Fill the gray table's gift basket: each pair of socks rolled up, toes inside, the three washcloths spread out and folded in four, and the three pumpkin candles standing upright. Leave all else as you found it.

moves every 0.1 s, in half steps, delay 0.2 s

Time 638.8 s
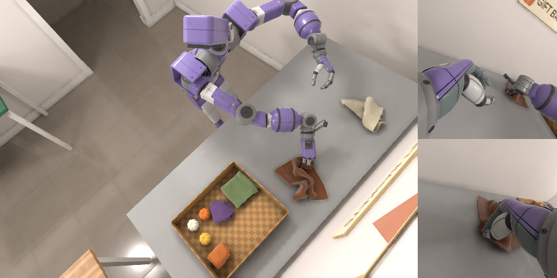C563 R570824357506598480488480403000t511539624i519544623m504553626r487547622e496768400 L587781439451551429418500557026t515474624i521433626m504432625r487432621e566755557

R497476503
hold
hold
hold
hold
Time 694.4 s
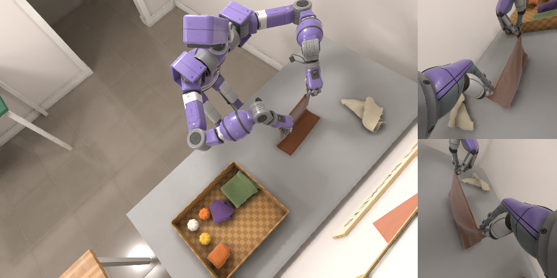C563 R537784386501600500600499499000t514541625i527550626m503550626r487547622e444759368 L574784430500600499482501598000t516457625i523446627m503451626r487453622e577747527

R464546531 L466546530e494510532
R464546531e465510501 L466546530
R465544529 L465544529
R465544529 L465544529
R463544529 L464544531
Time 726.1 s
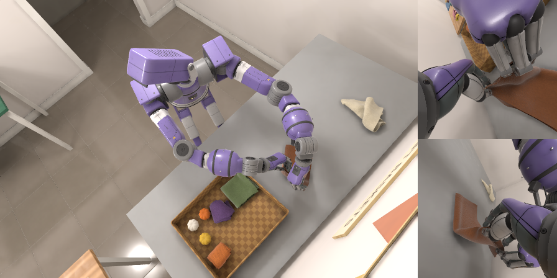C563 R533800341543587476572482567001t517542622i521560625m504557624r487554622e427759356 L550800323538591483572482567000t515457623i523442626m504443625r487448622e536757416

R463492470 L464492468
R473494477 L475494477
R483496487 L482496485e490488484
R492498494
R497500499
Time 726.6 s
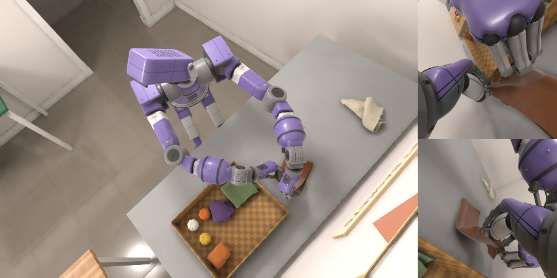C563 R523798332544587476572482567001t517542622i521560625m504557624r487554622e418759351 L540798314538591483572482567000t515457623i523442626m504443625r487448622e529756408

R500500500e499492498
hold
hold
hold
hold
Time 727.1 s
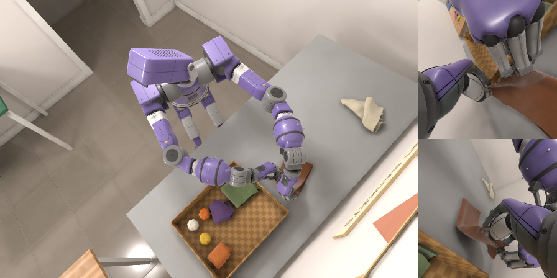C563 R522798331543587476572483567001t517542622i521560625m504557624r487554622e417758350 L538798313538591483572482567000t515457623i523442626m504443625r487448622e529754408

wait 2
B501498500
B502495500
B503491500
B504487500
B505482500
B506479500
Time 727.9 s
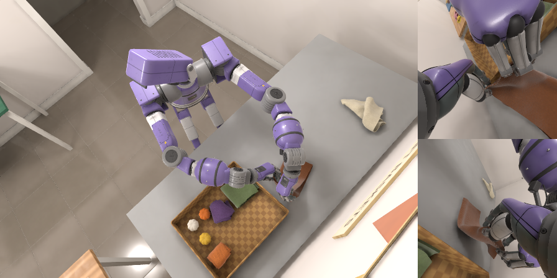C563 R521798330543587476572483567001t517542622i521560625m504557624r487554622e416758349 L537798312538591483572483567000t515457623i523442626m504443625r487448622e528754406

B508476500
B509472500
B510469500
B510467500
B511465500
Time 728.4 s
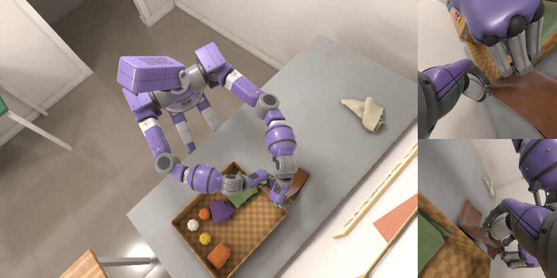C563 R512798322543587476572483567001t517542622i521560625m504557624r487554622e407758341 L529798304538591483572483567000t515457623i523442626m504443625r487448622e519754398

B511464500
B512462500
B513460500
B513460500
B513460500
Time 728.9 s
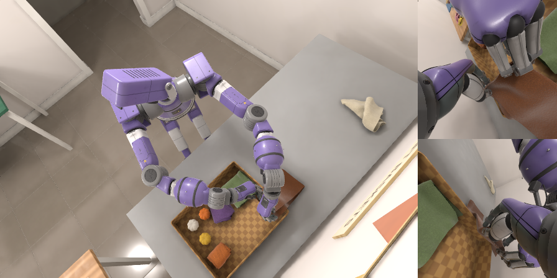C563 R498798309543587476572483567001t517542622i521560625m504557624r487554622e393758328 L514798291538591483572482567000t515457623i523442626m504443625r487448622e505754385

B513460500
B513460500
B512461500
B512462500
B511463500
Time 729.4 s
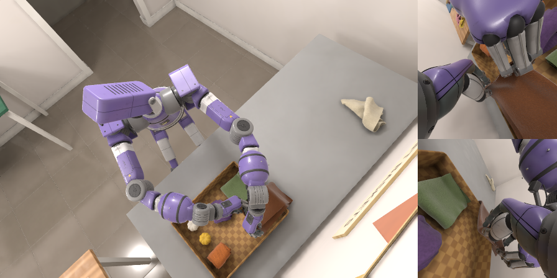C563 R481798294543587476572483567001t517542622i521560625m504557624r487554622e377758313 L498798276538591483572482567000t515457623i523442626m504443625r487448622e489754370

B511466500
B510468500
B509471500
B508474500
B507477500
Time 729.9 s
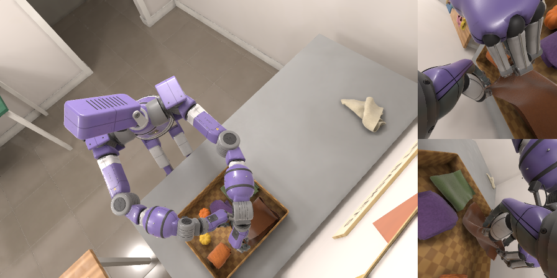C563 R467798281543587476572482567001t517542622i521560625m504557624r487554622e362758300 L484798263538591483572482567000t515457623i523442626m504443625r487448622e474754357

B506481500
B505485500
B504489500
B503492500
hold
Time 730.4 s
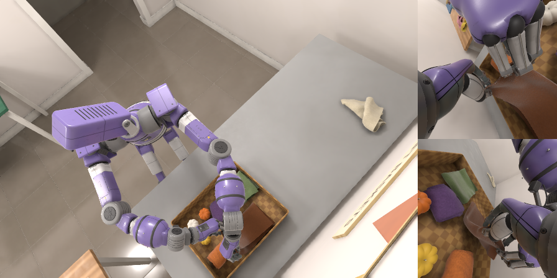C563 R458798273543587476572482567001t517542622i521560625m504557624r487554622e354758292 L475798255538591483572482567000t515457623i523442626m504443625r487448622e466754349

hold
hold
hold
hold
R497496499 L497496499
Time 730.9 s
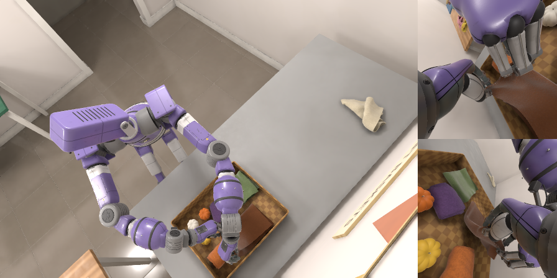C563 R457798271543587476572483567001t517542622i521560625m504557624r487554622e352758291 L474798253538591483572482567000t515457623i523442626m504443625r487448622e464754348

R496488499 L496490499498500501500
R491478499499500503500 L493480498
R488472496497500503500 L490472495499500503500
R486468496497500503500 L485466494497500505500
R486466496497500503500 L485468494
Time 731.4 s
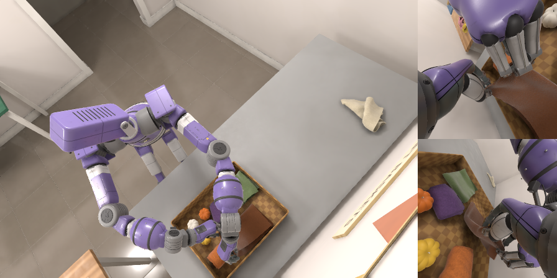C563 R456796271543587476572483567001t517542622i521560625m504557624r487554622e351757290 L473796253538591482572483567000t515457622i523442626m504443625r487448622e465754348

R488464496 L490466495497500503500
R489464493497500503500 L491464492497500503500
R489468493 L493466492497498505500
R492468494497500503500 L491470492
R494476496 L494476496499500503500
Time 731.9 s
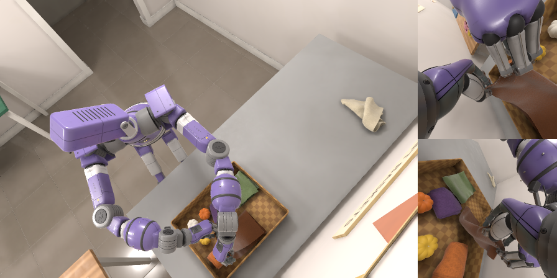C563 R453787269541587473573487567001t517542622i521560625m504557624r487554622e349752288 L470787252535592480573487567000t515457622i523442626m504443625r487448622e464751347

R497482499499500503500 L497484497
L499492498
R500498500
hold
hold
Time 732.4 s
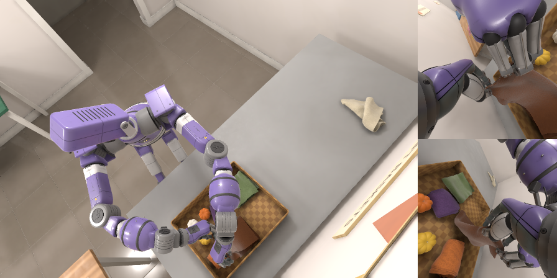C563 R452782268539588472573490568001t517542622i521560625m504557624r487554622e349748288 L468782251533592479573489568000t515457622i523442626m504443625r487448622e463748346

hold
hold
hold
hold
hold
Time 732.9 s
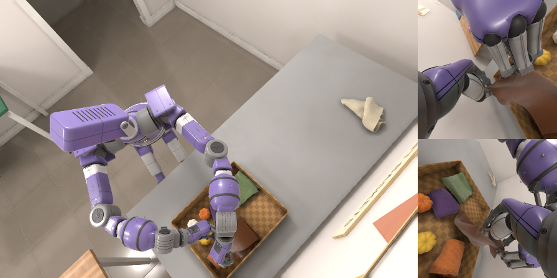C563 R452782268539588472573490568001t517542622i521560625m504557624r487554622e349748288 L468781250533592479573489568000t515457622i523442626m504443625r487448622e463748346

hold
R501506502 L503508501498500501500
R503514503499500503500 L505516503
R507528508e507502502 L508528506497500503500
R510536509497500503500 L508536506497500505500
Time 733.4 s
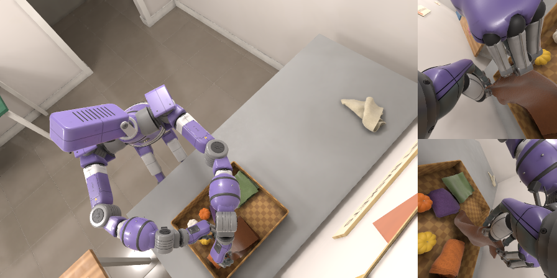C563 R452782268539588472573490568001t517542622i521560625m504557624r487554622e349748288 L468782251533592478573490568000t515457622i523442626m504443625r487448622e463748346

R512544511496500506500i499487496 L511544509496500506500
R513546513496500506500 L512546511496500506500
R516542516494500506500 L517542513494500506500
R521538518492500509500t500515494i499487495m500496498r500499500 L520538516492500507500
R527532525491500510500 L527532523491500510500
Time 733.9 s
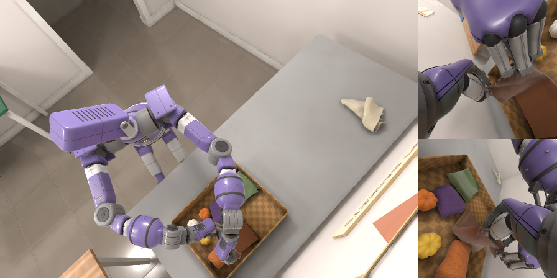C563 R455792271535588469573495568001t517542622i521559626m504557624r487554622e352751289 L471792253529593475573495568000t515457622i523442626m504443625r487448622e466755350

R531528530489500512500 L532528527489500512500
R533524529489500512500 L535524528489500512500e524520538
R533524529489500512500t500516493i500486495 L532526527489500512500
R530528528489500512500 L532530527489500512500
R529532528489500512500 L530532526489500512500
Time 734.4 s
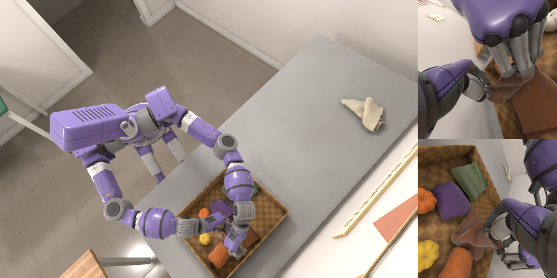C563 R462800277527588461573507568001t517542623i520559625m504556624r487553622e361751294 L478800259520592467573508568000t515457622i523442626m504443625r487448622e472762359

R527532525489500510500 L529534524489500512500
R527534525489500510500 L527536523489500512500
R527536523489500512500 L525538523491500510500
R525540523489500512500 L523540520491500510500
R520540521491500510500 L521540518492500509500
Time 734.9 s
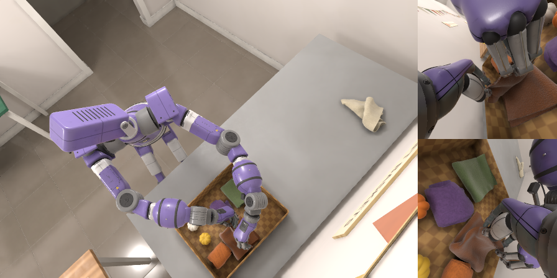C563 R469808283518586453572521567001t517541623i520559625m504556624r487553622e372752302 L485809265510590458572522566000t515457622i523442626m504443625r487448622e474770367

R516540516492500507500 L516540516494500508500
R512534511t500516493 L512534511496500506500
R510530509497500503500 L508530506
R506520504 L503520503
R503514503 L503512501
